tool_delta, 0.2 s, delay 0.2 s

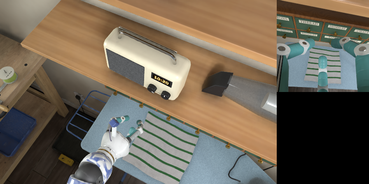R -20 782 297, 44 46 77, 75 29 -60, 35, tips 0 -25 147, 22 13 146, -22 13 146. Camera 2179, 0 88 47, 100 0 0

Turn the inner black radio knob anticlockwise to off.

R598475451507513587501i500500500m500500500
